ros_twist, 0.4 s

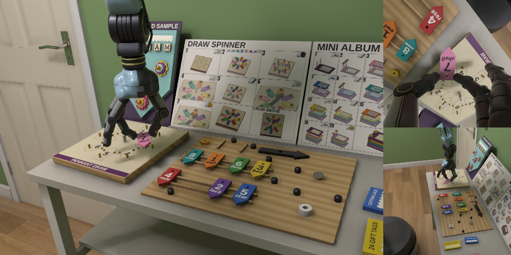R 653 -102 96, -2 2 -100, -54 84 3, 30, tips 0 -28 176, 30 95 176, 0 24 178, -30 95 176. Camera -135 -589 495, 84 36 -40, 36 -93 -8

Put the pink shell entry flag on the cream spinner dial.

twist: {linear: {x: 0.102, y: 0.274, z: 0.001}, angular: {x: 0.00, y: 0.00, z: 1.06}}
gripper: {position: 0.015}
thumb: {thumb_x: 0.000, thumb_y: 0.000, thumb_z: 0.000}
index: {index_x: 0.000, index_y: 0.000, index_z: 0.000}
middle: {middle_x: 0.000, middle_y: 0.000, middle_z: 0.000}
ring: {ring_x: 0.000, ring_y: 0.000, ring_z: 0.000}
